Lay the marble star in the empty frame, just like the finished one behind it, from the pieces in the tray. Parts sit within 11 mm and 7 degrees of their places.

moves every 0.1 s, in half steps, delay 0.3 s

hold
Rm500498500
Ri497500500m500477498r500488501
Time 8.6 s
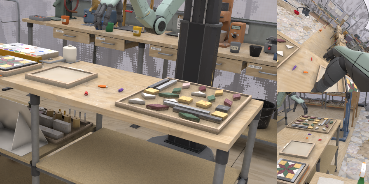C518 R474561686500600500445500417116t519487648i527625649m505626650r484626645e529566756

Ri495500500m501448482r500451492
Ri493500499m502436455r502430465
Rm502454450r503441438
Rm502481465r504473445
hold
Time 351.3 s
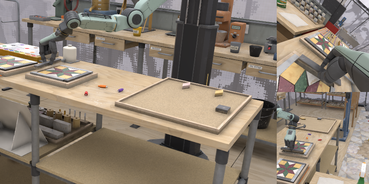C518 R392617713497600501409497542007t519537649i521573650m508554576r487552567e497558749

R503506495495500494500
R497502500494500489500
R495500504493500488500
R495500504493500488500
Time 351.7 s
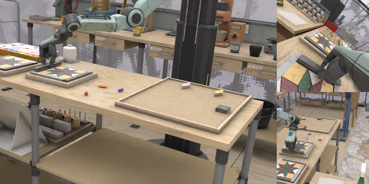C518 R392621712497600500411498546007t519537649i521573650m508554576r487552567e496557747

R497500502494500489500
R498500501495500491500
R498500501497500492500
R498500501498500494500
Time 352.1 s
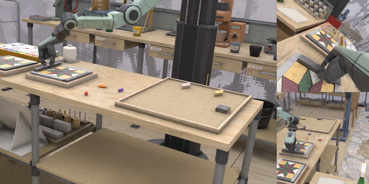C518 R392622712506600495411508546007t518537649i521573650m508554576r487552567e492552748

R498500501498500494500t505527491i504476491
hold
R500498500499500498500
R500498500499500498500
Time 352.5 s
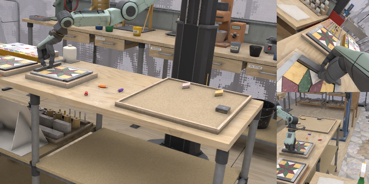C518 R392622712512599492412514546007t518537649i521573650m508554576r487552567e488548748

hold
hold
hold
R500500500t503514496i502487496
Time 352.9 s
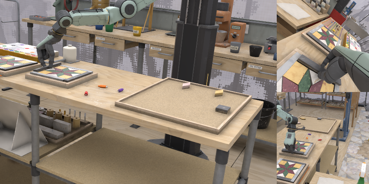C518 R392623712514599491412517545007t519538649i521573650m508554576r487552567e487546748

Rt499500500i500499500
Rt500499500i500501500
hold
Rt500499500i500500499
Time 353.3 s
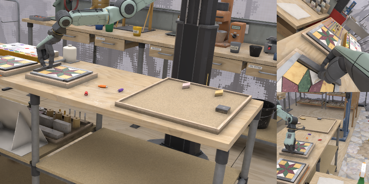C518 R392623712514599491412517545007t519538649i521574650m508554576r487552567e487545748

Rt500497500i499503500m500500502r500499503
Rt500496500i499504500m500496505r500497507
Rt501497500m500499506r500497509
Ri500502500m500499509r500498508
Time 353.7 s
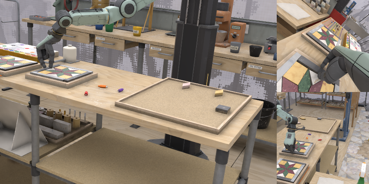C518 R392623712514599491412517545009t518537649i521575650m508554576r487552567e487545748

Rt501500500r500500505
Rm499500506r500500503
hold
R500494500m500500503r500500501
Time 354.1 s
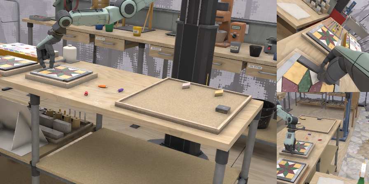C518 R392623712514599491412517545013t519533649i520578650m508552581r487548575e487545748

R500486500
R502478499
R502472499
R500472500
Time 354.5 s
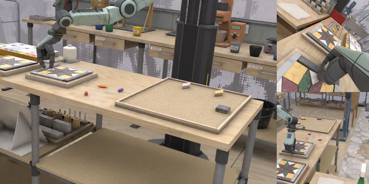C518 R392622712514599491412517545014t519533649i521579650m508552588r487548579e487546748

R500478500
R500486500
R500494500
R500496500
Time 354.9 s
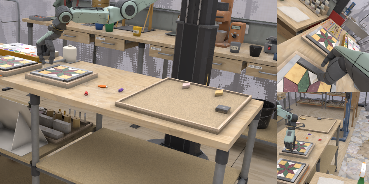C518 R392617712514599491412517545014t519533649i521579650m508552590r487548579e488547748

hold
hold
hold
R508480497500498500500t500496500i499503500
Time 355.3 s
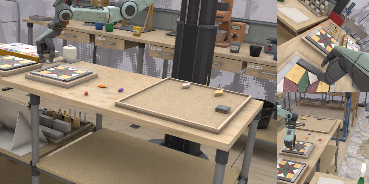C518 R392615712514599491412517545014t519533649i521579650m508552590r487548579e488547748

R519462492500492500500t500493500i499507500
R539468482501484502500t500490500i499510500
R559484474501476502500t500489500i499511500
R569490469501472502500t500489500i499511500
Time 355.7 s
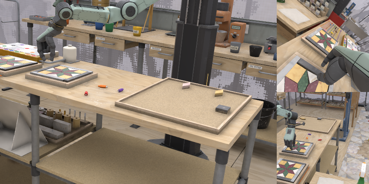C518 R393612712514599491412517544016t519531649i520581650m508552590r487548579e489548748

R579490464501468502500t500489500i500511500
R588488460502464503500t500489500i500511500
R598488457501460504500t500489500i500511500
R607486452500454503500t500489500i500510500
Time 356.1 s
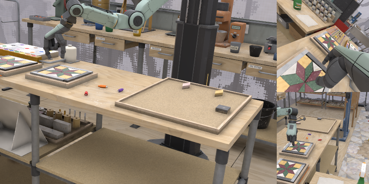C518 R406607706513599495405514527036t519518649i519595650m508552590r487548579e498560750

R615484449501452502500t500488500i500510500
R616484447500452503500t500488500i500510500
R616484447500452503500t500489500i500510500
R616484447500450503500t501490499i501510498
